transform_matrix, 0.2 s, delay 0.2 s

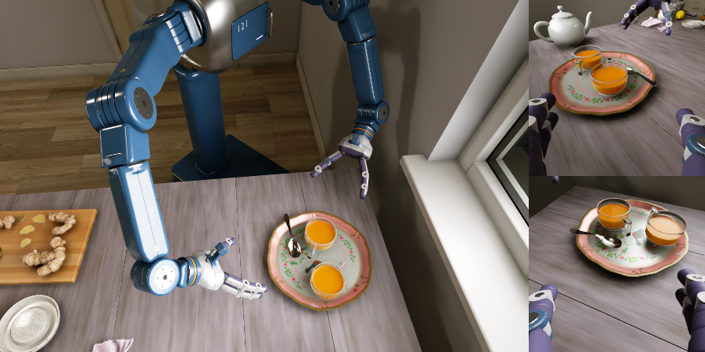R 550 -470 95, 30 70 -64, 93 -36 5, 126, tips 0 -75 146, 12 74 147, -12 74 147. L 593 -115 94, 14 -89 -43, -99 -12 -7, 126, tips 0 75 146, 12 -74 147, -12 -74 147. Camera 801 -699 880, -39 47 -79, 77 63 0
right matrix: 0.194 0.933 0.302 0.550 0.614 -0.355 0.704 -0.470 0.765 0.049 -0.642 0.095; gripper: 0.126; thumb: 0.000 -0.075 0.146; index: 0.012 0.074 0.147; middle: -0.012 0.074 0.147
left matrix: -0.011 -0.990 0.140 0.593 -0.438 -0.121 -0.891 -0.115 0.899 -0.071 -0.432 0.094; gripper: 0.126; thumb: 0.000 0.075 0.146; index: 0.012 -0.074 0.147; middle: -0.012 -0.074 0.147

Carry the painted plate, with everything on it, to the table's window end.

done
